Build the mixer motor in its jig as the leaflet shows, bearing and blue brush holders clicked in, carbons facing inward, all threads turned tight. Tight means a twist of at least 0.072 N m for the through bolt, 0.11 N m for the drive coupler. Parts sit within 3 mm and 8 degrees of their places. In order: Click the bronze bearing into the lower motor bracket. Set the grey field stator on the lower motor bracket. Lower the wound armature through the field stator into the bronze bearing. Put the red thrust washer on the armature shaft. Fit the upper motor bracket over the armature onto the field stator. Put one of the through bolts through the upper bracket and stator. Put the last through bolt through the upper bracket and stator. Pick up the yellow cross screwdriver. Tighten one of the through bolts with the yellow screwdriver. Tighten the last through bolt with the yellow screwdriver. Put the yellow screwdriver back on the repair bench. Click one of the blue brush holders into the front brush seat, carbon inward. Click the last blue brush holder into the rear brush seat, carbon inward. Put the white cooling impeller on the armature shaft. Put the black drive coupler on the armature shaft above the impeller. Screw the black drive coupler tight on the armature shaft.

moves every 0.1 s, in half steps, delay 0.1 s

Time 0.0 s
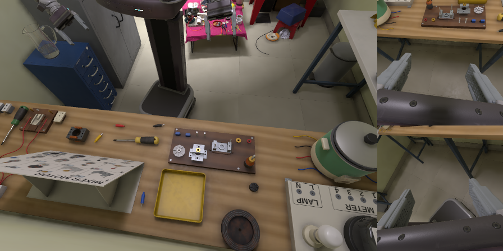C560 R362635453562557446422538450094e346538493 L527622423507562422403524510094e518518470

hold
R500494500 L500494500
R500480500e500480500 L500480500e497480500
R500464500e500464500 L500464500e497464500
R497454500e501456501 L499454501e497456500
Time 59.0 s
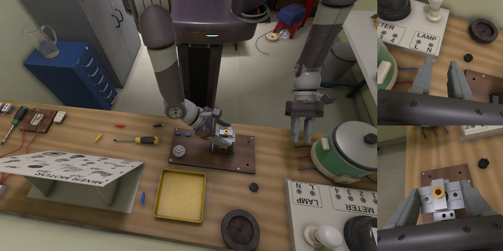C560 R529650325576564489486499401069e475550361 L583642315496563422400500505028e574539377

R500498503
hold
hold
hold
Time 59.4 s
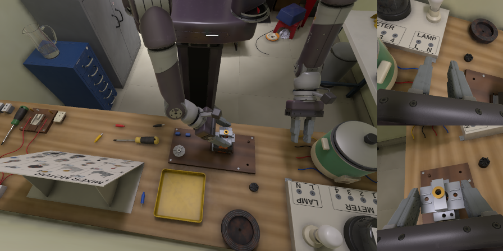C560 R529650325576564488486499401069e475551361 L584642315496563422400500505028e574539377

R497504500
R497510500501500499500
R497512500
R499510501
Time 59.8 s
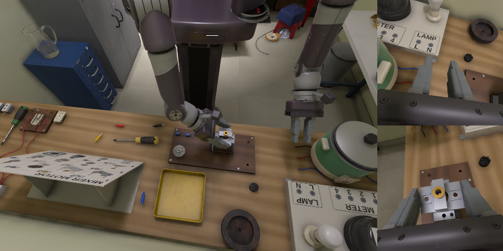C560 R529652324576564489486500401069e475554360 L583642315496563422400500505028e574539377

hold
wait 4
R497498503
hold
hold
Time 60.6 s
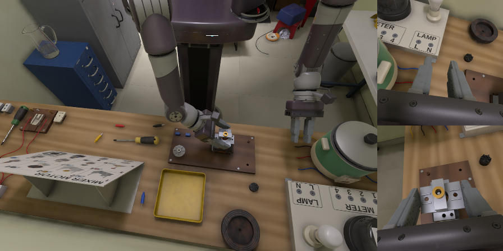C560 R528653325576564489486500401069e475554360 L584642315496563422400500505028e574539377

hold
R500506503
R500516503
R497514503
R497508503
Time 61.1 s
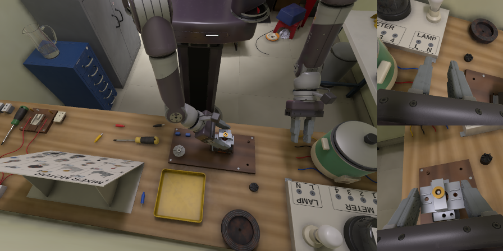C560 R529655325576564489486500401069e475556360 L584642315496563422400500505028e574539377

R499506501
R499506501
hold
hold
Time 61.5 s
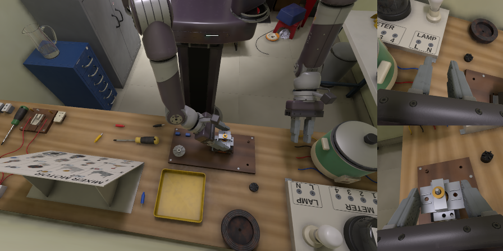C560 R529657325576564489486500401069e475558360 L584642315496563422400500505028e574539377

hold
R499504504
R500508503
R499504501
hold
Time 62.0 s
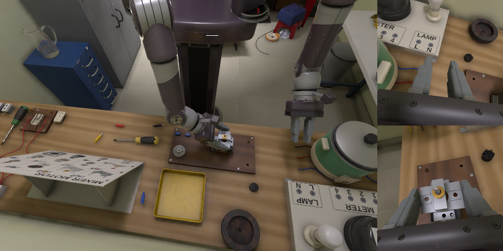C560 R529659325576564489486500401069e475560359 L583642315496563422400500505028e574539377

hold
hold
R499504501
R499508501
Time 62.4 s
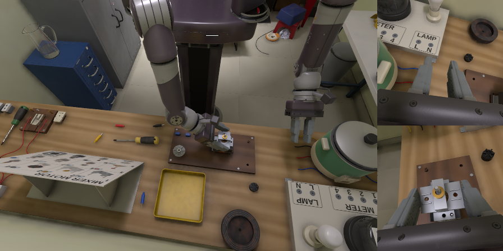C560 R529659325576564489486500401069e475560359 L583642315496563422400500505028e574539377

R499506501
hold
R499498504
hold
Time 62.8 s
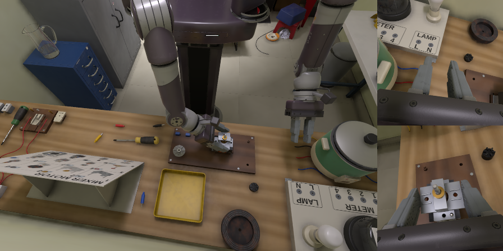C560 R529660325576564489486500401069e475561359 L584642315496563422400500505028e574539377

R499498501500500500512
R499498501
hold
hold
R496496504
